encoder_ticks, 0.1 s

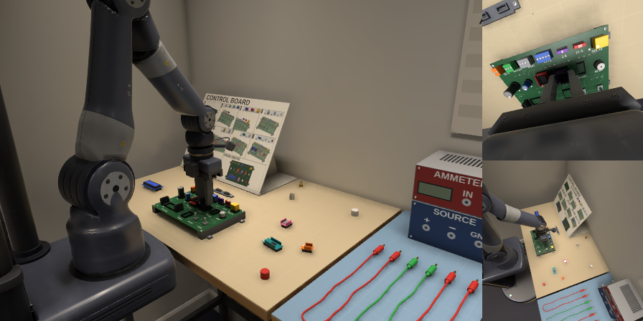R joints -10 22 118 0 40 10, 358 51 902, 0 0 -100, 0 -100 0, 25. Torso joints 501. Base. Camera -193 -690 1315, 65 69 -32, 72 -69 -4
1939,2303,3390,2049,2498,2157,25,501,0,0,2048

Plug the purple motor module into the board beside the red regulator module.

1939,2305,3390,2049,2496,2160,0,501,0,0,2048
